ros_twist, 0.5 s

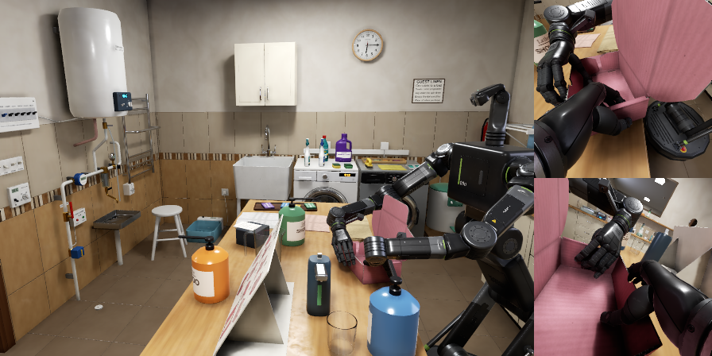R 544 -4 894, -13 49 -86, 36 83 42, 84, tips 29 -3 123, 21 96 125, 4 95 125, -13 96 121, -27 94 107. L 449 106 892, -51 -3 -86, 1 100 -4, 6, tips 16 -35 125, 22 -56 121, 4 -56 117, -14 -55 115, -32 -90 109. Base. Camera 1082 1211 1537, -16 -96 -23, -99 17 -1

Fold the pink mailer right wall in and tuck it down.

right_twist: {linear: {x: 0.002, y: 0.000, z: 0.000}, angular: {x: 0.00, y: 0.00, z: 0.00}}
right_gripper: {position: 0.081}
right_thumb: {thumb_x: 0.000, thumb_y: 0.000, thumb_z: 0.000}
right_index: {index_x: 0.000, index_y: 0.000, index_z: 0.000}
right_middle: {middle_x: 0.000, middle_y: 0.000, middle_z: 0.000}
right_ring: {ring_x: 0.000, ring_y: 0.000, ring_z: 0.000}
right_little: {little_x: 0.000, little_y: 0.000, little_z: 0.000}
left_twist: {linear: {x: 0.001, y: 0.000, z: 0.000}, angular: {x: 0.00, y: 0.00, z: 0.00}}
left_gripper: {position: 0.025}
left_thumb: {thumb_x: 0.000, thumb_y: 0.028, thumb_z: 0.000}
left_index: {index_x: 0.000, index_y: -0.022, index_z: 0.007}
left_middle: {middle_x: -0.001, middle_y: -0.022, middle_z: 0.010}
left_ring: {ring_x: -0.001, ring_y: -0.021, ring_z: 0.009}
left_little: {little_x: 0.004, little_y: -0.008, little_z: -0.004}
cmd_vel: {linear: {x: 0.000, y: 0.000}, angular: {z: -0.002}}
